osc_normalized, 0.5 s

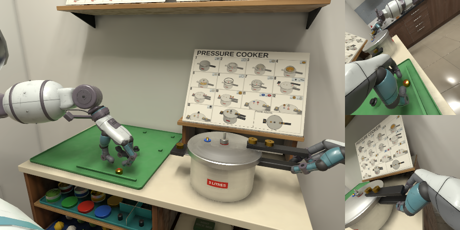R 828 -327 108, -20 80 -57, 97 25 0, 11, tips 24 36 153, 25 80 154, 9 55 78. L 625 190 35, 1 1 -100, -25 97 0, 17, tips 24 -32 133, 26 -84 135, 9 -54 93. Base. Camera 137 -352 455, 79 52 -32, 56 -83 1

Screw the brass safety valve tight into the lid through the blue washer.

[0.000, 0.000, 0.000, 0.000, 0.000, 0.000, 1.00, 0.000, 0.000, 0.000, 0.000, 0.000, 0.000, 0.000, 0.000, 0.000, -0.021, -0.037, -0.140, -0.005, 0.013, 0.001, 0.71, 0.000, 0.000, 0.000, 0.000, 0.000, 0.000, 0.000, 0.000, 0.000, 0.000, 0.000, 0.000]
